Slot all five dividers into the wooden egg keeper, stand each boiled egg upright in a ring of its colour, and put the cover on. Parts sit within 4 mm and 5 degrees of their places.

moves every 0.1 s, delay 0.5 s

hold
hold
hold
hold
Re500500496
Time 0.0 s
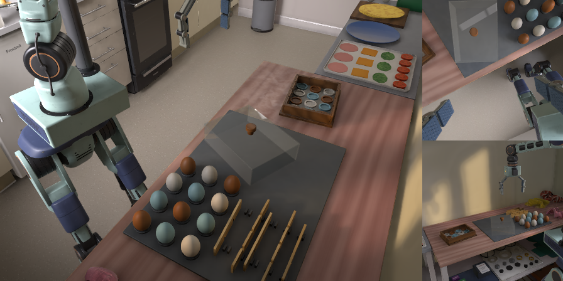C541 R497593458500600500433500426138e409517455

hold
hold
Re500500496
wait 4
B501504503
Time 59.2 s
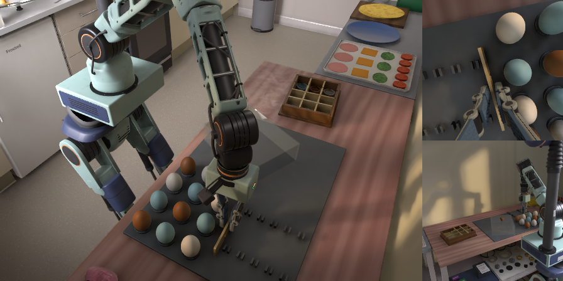C541 R512666368500600500410500544008e484551438

hold
R501492500
R501482501
R505470508500497500500
R510464518500494500500
R516465529500491500500
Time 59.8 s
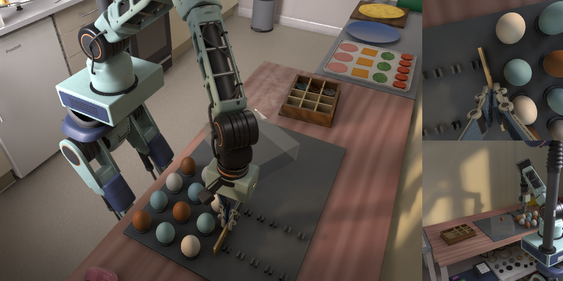C541 R512666368500600500410500544004e484551438

R521473537500489500500
R524482542500487500500
R526488545500486500500
R527492545500485500500
R526495544500485500500
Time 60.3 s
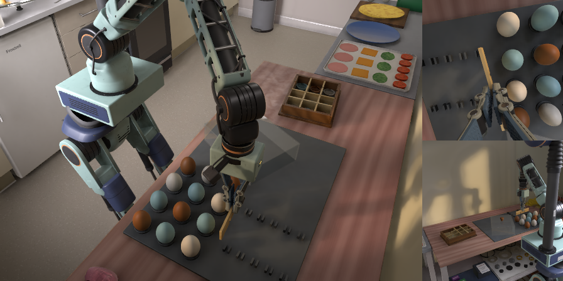C541 R517651375500600499407501536004e480542446

R526497545500486500500
R527499545500486500500
R527500546500485500500e503499521
R527502546500485500500
R526502545500486499500
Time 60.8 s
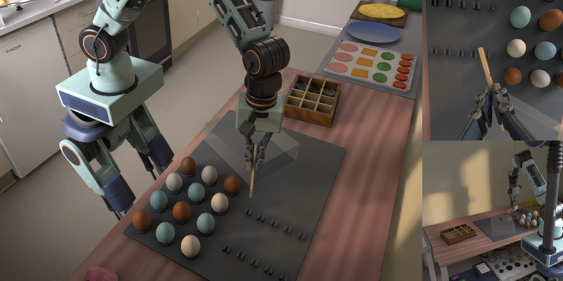C541 R529644397501600499401501513004e478536458

R526502544500486499500
R526503545500486500500
R527503546500485500500
R527503545500485499500
R527503545500486499500
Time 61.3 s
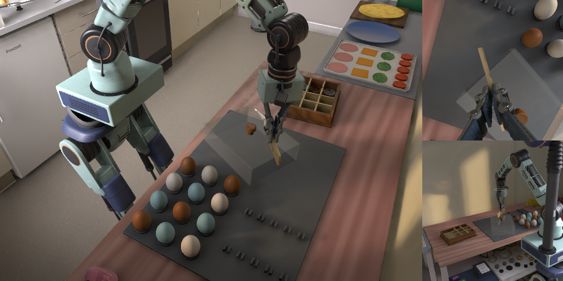C541 R543644423501600498401501485004e479534469

R527503545500486499500
R527503546500485499500
R526503545499485499500
R526503544499486500500
R527503546500486500500
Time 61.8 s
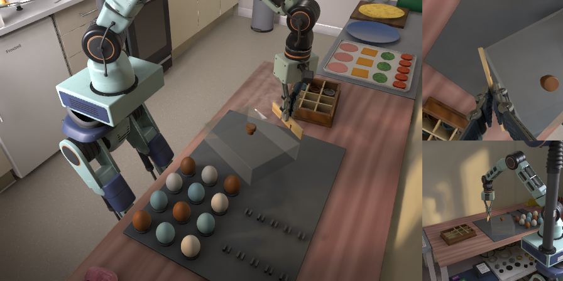C541 R559646450502600498410501456004e483537479

R527504545500486499500
R527504545500485499500
R527504546500485499500
R527505545500486499500
R526506545500486499500
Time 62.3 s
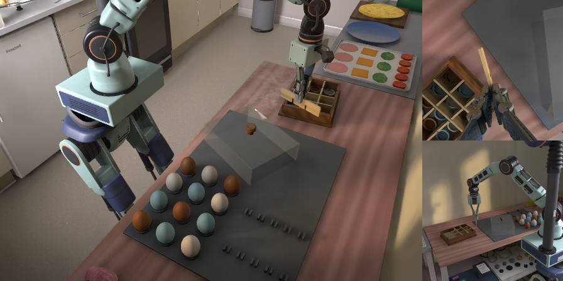C541 R572647473503600497424500435004e488542486

R526507544500486499500
R524508540500487499500
R517508529500491499500
R510507517500495499500
R505504507
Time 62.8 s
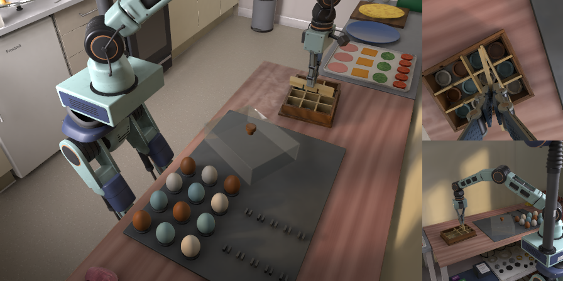C541 R588650501504600498447500415004e500558495

R501502502501499500500
hold
R500499500500500500500
hold
hold
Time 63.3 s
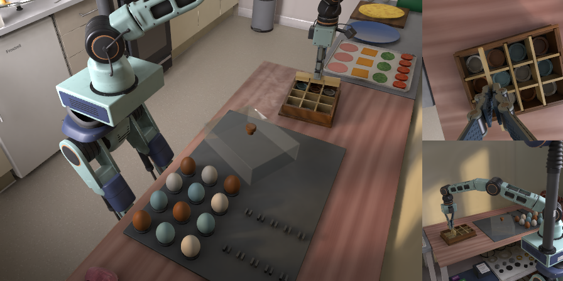C541 R595654514505600498460500408004e505572500

R500504499
R500507500
R500507500
R499505501
R500503501
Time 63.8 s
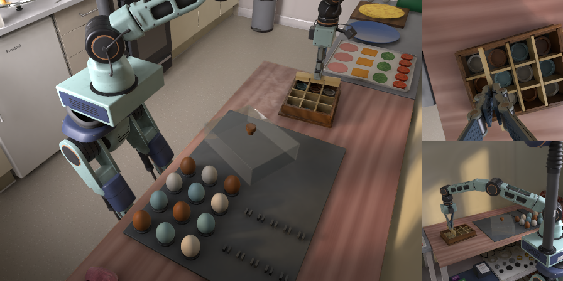C541 R595654515505600498461501408004e506573500

R500502502
R500502502
R499502502500500501500
R500502501501500502500
R500503500502500503500
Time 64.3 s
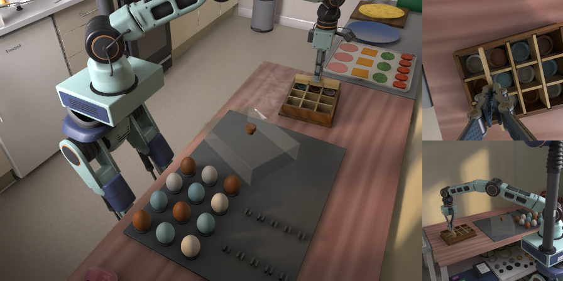C541 R595657515505600498460501408004e506573500

R499502499502500503500
R499502498
R499502499
R500503499500500501500
R500506500
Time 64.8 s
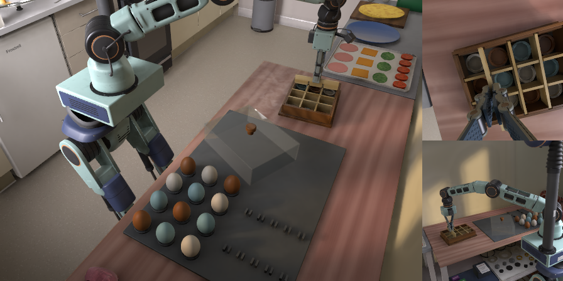C541 R595658515502600499461500408004e508577499

R501511500
R500513501
R500515501
R500515500
R500514500
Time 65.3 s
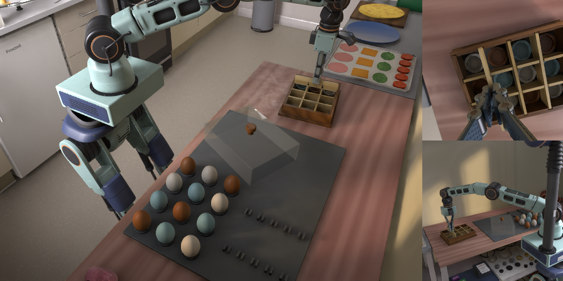C541 R595659515500600500461501408004e509580498

R501508500
hold
hold
R501504500
R501502500500500500512
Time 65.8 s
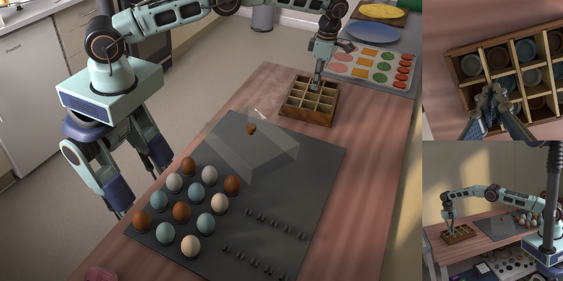C541 R595666515500600500461500408004e509583499

hold
hold
hold
R500497500
R500491500
R499482498
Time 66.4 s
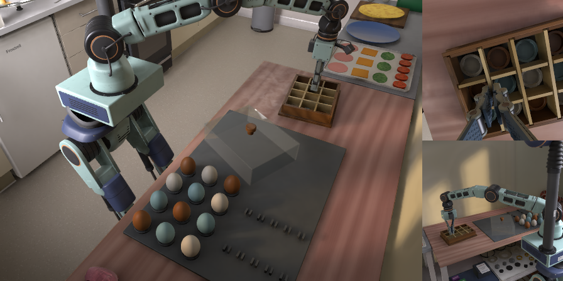C541 R595666515500600500461500408009e510584499

R491475487500502500500
R482472474500504500534
R475477464500505500500e479447491
R471485457500506500500e477452489
R470492455500506501500
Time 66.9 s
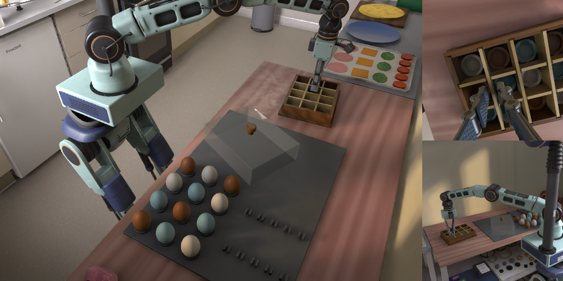C541 R595664515500600500461500408018e510583499

R469494454500507501500
R469495455500507501500
R469496455500506501500
R469498455500506501500
R470499455499506501500
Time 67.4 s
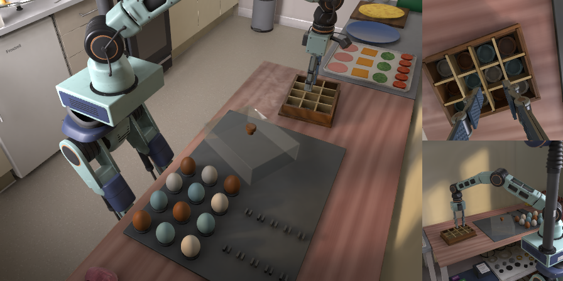C541 R584653497501600500453501412046e500559494

R470498455499507501500
R470499455500507501500
R470499455500506500500
R469500454500506500500
R469499455500506501500
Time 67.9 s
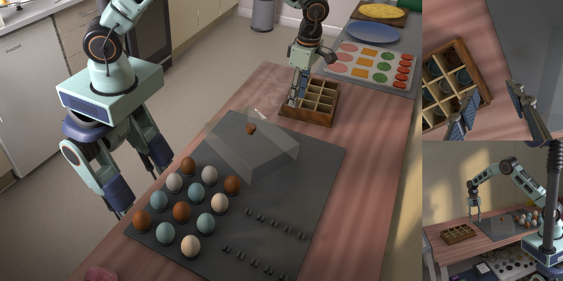C541 R567650472501600501443501418052e489543484

R470499455499506501500
R470499455499507501500
R470500455500507501500
R470500455500506500500
R470499455500506500500
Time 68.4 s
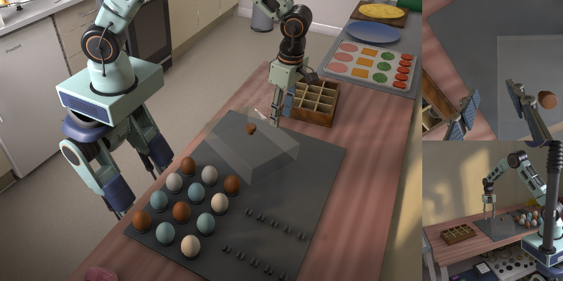C541 R551650447501600501433501426052e480535475

R469499455500507501500e495499486
R470500455499507501500
R470500455499506501500
R469500454500506500500
R470500455500506500500
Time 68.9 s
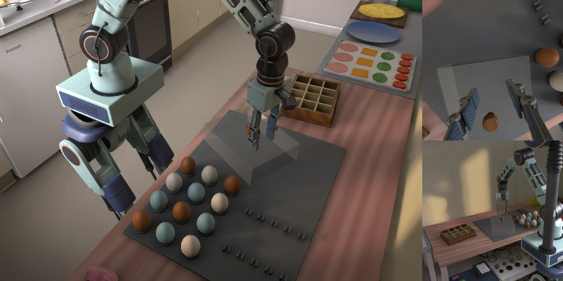C541 R534650422501600501424501434052e474532465

R470500455499506500500
R469500454499507500500
R469501454500507500500
R470501455500506501500
R471502455499506501500
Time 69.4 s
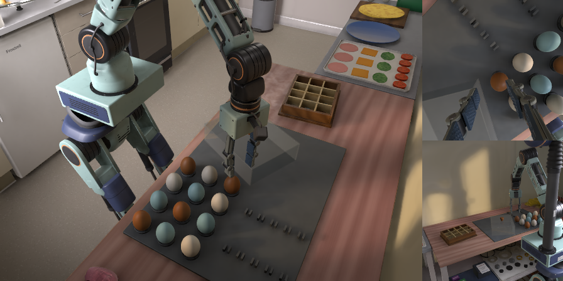C541 R518649396500600501417501444052e471532455

R471503457499506500500
R472505459499506500500
R480506470500505500500
R488507481
R495504492499501500500
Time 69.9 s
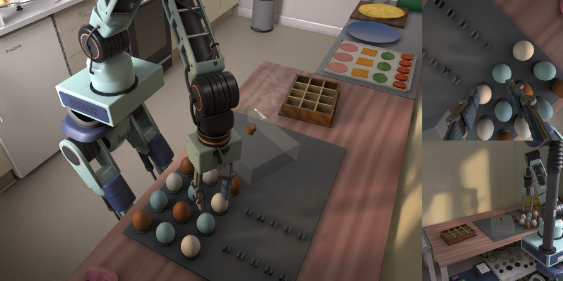C541 R502650371500600501411500455052e469536442

R499501498
hold
hold
R500508497
R500516495
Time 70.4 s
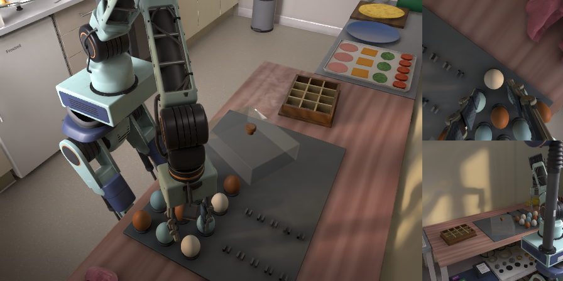C541 R490653354500600501407500462052e467543430

R500518496
R500515499
R500511501
R500508500
hold
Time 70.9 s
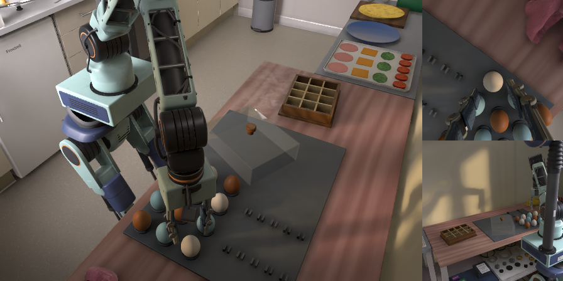C541 R491656353500600500407500463052e468545428

R500501500
R500500500500500500484
hold
hold
hold
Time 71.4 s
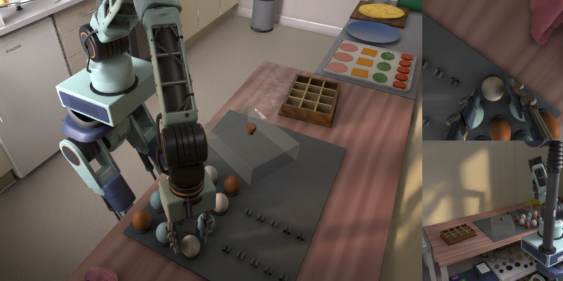C541 R491662353500600500407500463052e469548426

hold
hold
R500491501
R501482502
R506470510e500486517
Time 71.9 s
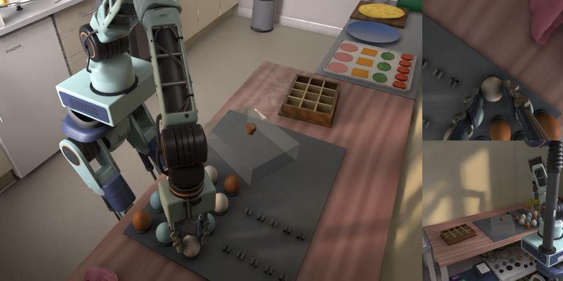C541 R491662353500600500407500463038e469548426

R512463520
R519464531
R522472537
R525481541
R527485544
R527489545
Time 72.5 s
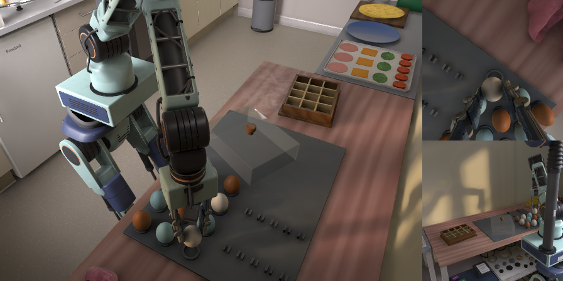C541 R492652356500600500407500463038e468544430

R527491545
R527494545
R528496546
R528497547
R528497546
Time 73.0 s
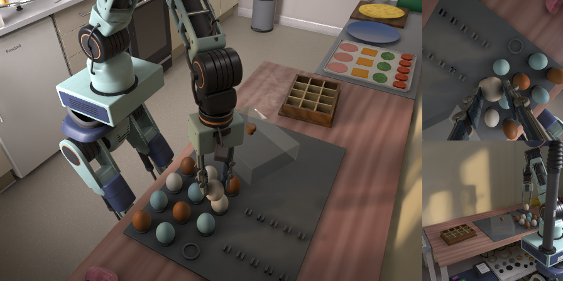C541 R505639378500600499407500463038e467533447

R528498546
R528499545
R528500546
R528500546
R528499546
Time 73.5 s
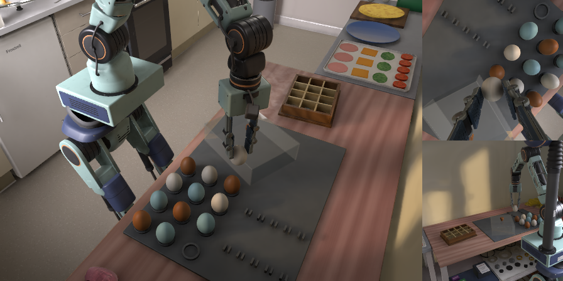C541 R520637403500600500407500463038e466528460

R528499545501500499500
R528500546e509504518
R528500546
R527501546
R528501546
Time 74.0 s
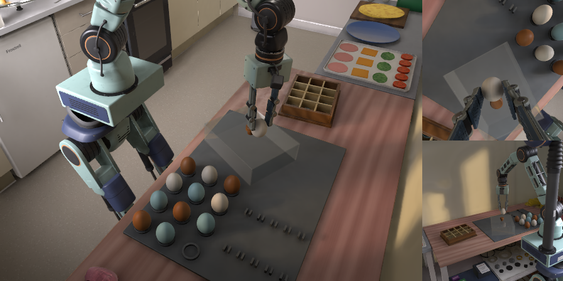C541 R535636429500600500407500463038e468527470

R528502545
R528503545
R528504546
R528506546
R526510544
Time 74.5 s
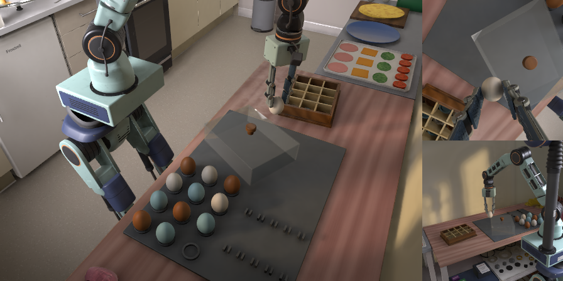C541 R550636455500600500407500463038e474530479

R524514539
R516515527
R508514514
R503508504
hold
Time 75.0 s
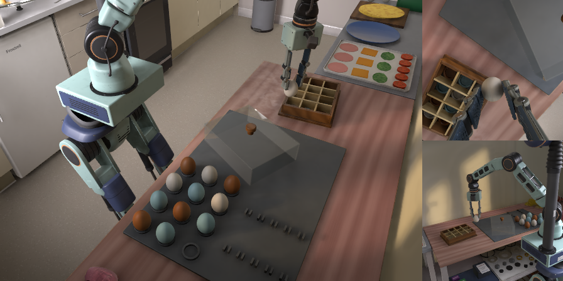C541 R565639480500600500407500463038e483537488

hold
hold
hold
hold
hold
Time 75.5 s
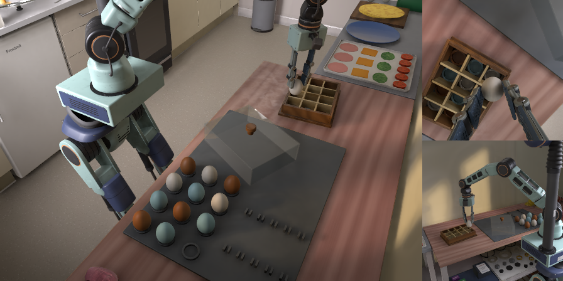C541 R571645491500600501407500463038e489544494

hold
R501510499
R501521499499500500500
R501526500
R501523501
R499520500
R500516500
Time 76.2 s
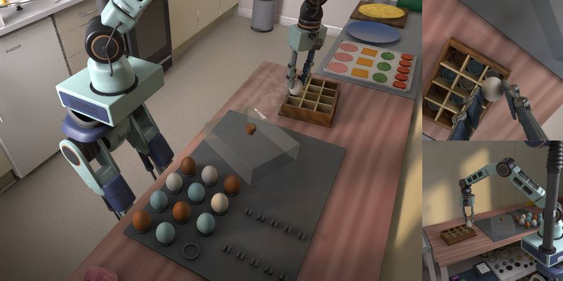C541 R571646490500600501407501463038e489544493

R500511500
R500507500
hold
hold
hold
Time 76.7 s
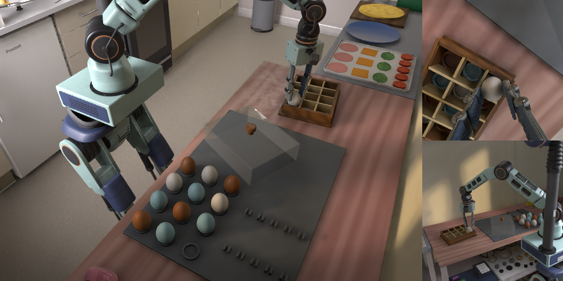C541 R572658490500600500407500463038e493549494

hold
R500500500500500500508
hold
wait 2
R500498500
R500491500
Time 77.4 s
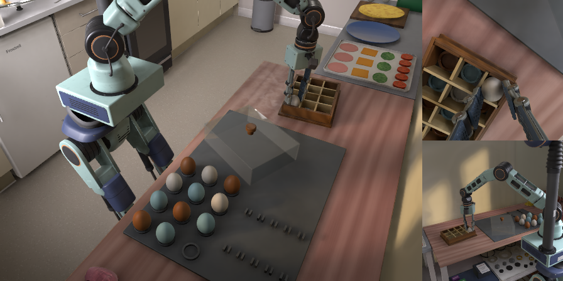C541 R572661490500600500407500463038e494550494

R498482498
R490473489
R482467477500500500506
R474471466
R468480461
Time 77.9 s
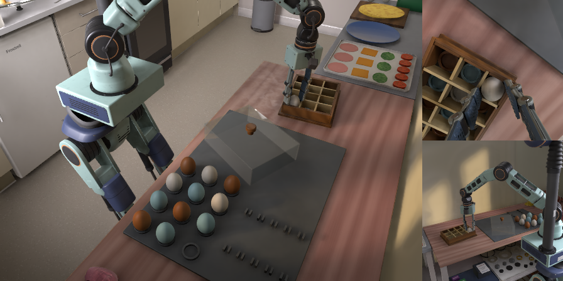C541 R572660490500600500407500463046e493549494

R466488458e478479486
R466492457
R466496457500500501500
R466497457
R466499457
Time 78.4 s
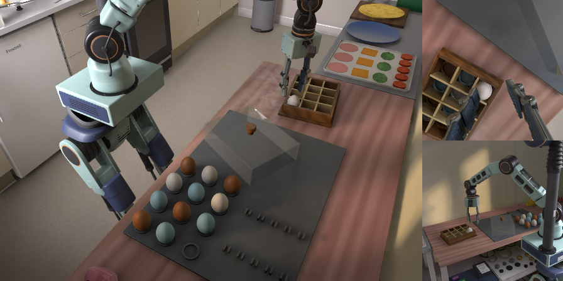C541 R565647481501600500407501463052e485539490

R466500457
R465501457
R466501457
R466502457
R465503456500500501500
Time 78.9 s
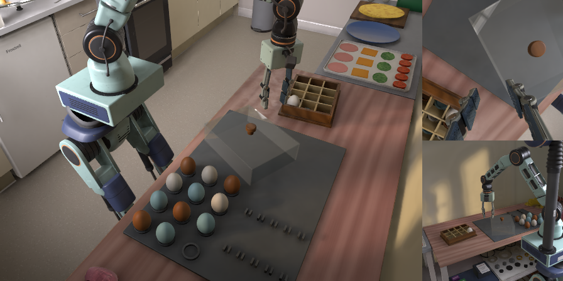C541 R546643457501600500407501463052e473529481

R466503457
R466503457
R466503457
R465503457
R466504457
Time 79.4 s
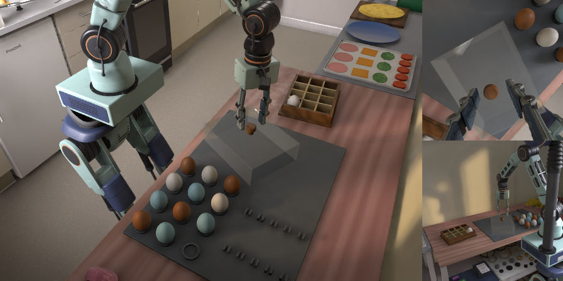C541 R527643433501600500407501463052e465525472

R466505457
R466506457
R466506457e503508480
R467508458
R470511462
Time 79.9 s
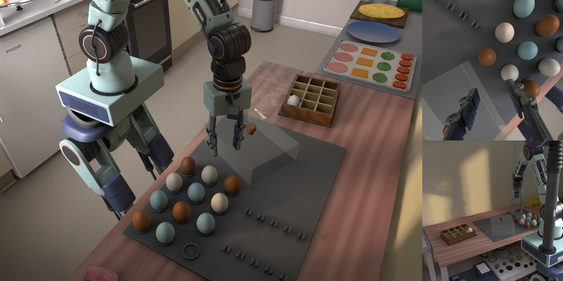C541 R509645409500600501407501463052e461524463

R478512473
R487511484
R495507493
hold
hold
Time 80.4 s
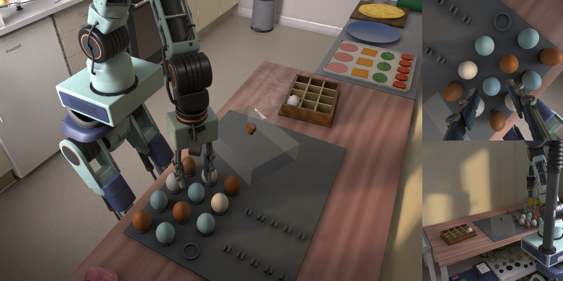C541 R488649383500600501407501463052e462529448

hold
hold
R500508500
R500516499
R500518499
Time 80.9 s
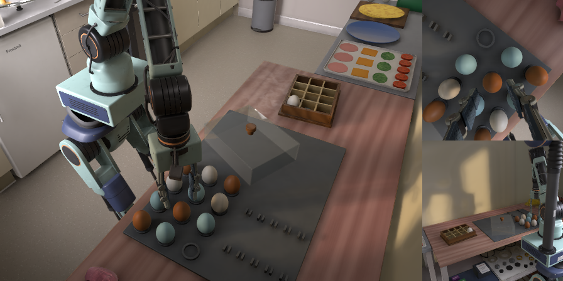C541 R484653376500600500407500463052e462531444

R500515500
R500511501
R500507500
hold
R500501500
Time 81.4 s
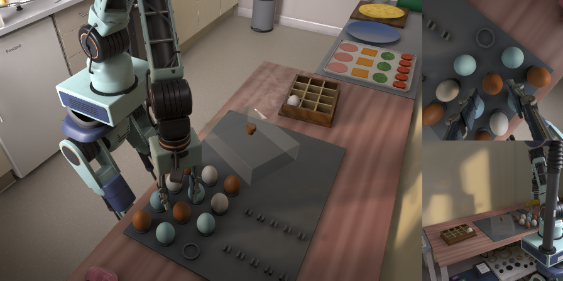C541 R484656376500600500407500463052e463533443

R500500500500500500484
hold
R500500500
hold
hold
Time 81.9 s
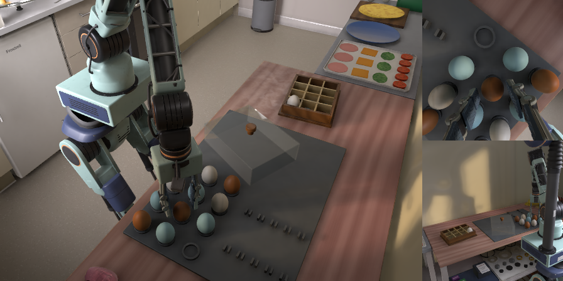C541 R484662376500600500407500463052e465535441

hold
R500492500
R502482502
R507470509
R513462518
R520465527
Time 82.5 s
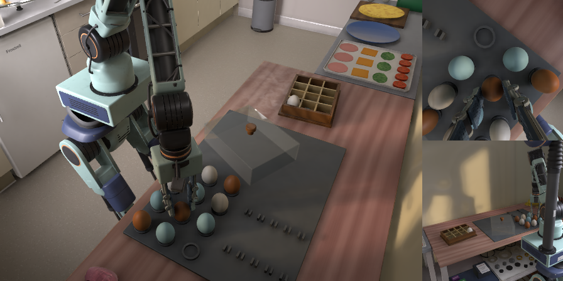C541 R484662376500600500407500463038e465535441

R526471534
R529479538
R530484540
R532487541
R532490541
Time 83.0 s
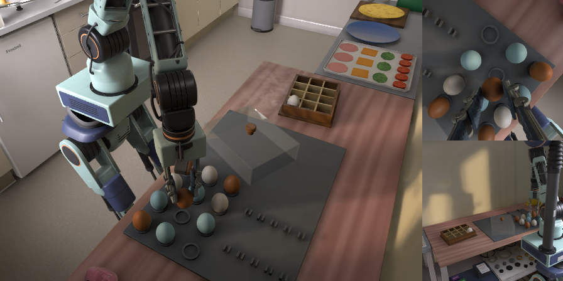C541 R488648382500600500407500463038e460527451

R532492542
R531494542
R532495542
R533496543
R532497542
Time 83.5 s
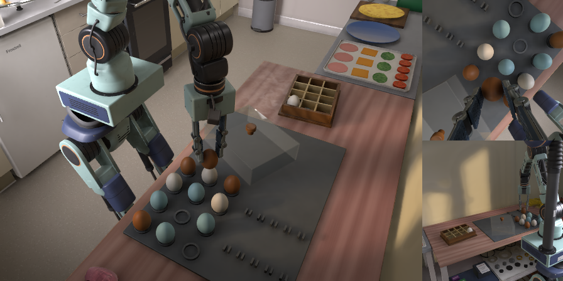C541 R502638401500600500407500463038e457523462

R532498542
R532498542
R533498542e513505515
R532498543
R532498543
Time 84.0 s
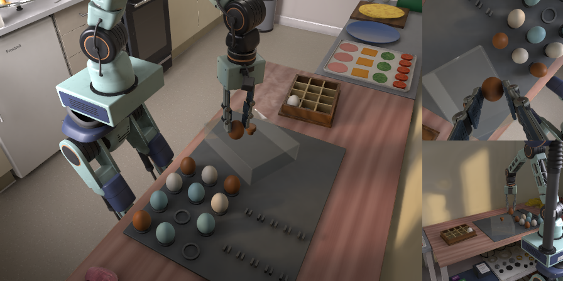C541 R520635425500600500407500463038e457522470

R533498542
R533499542
R532500542500500499500
R532501543
R532502543
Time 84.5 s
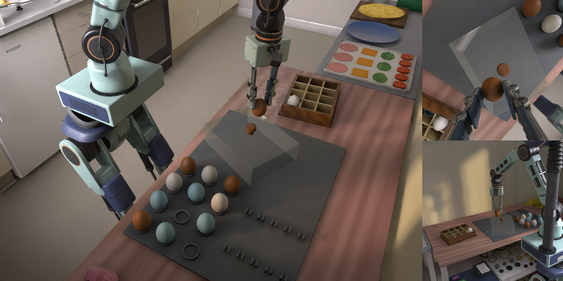C541 R537634449499600500407499463038e464525478

R532504542
R533506542
R532509541
R529515539
R526519534
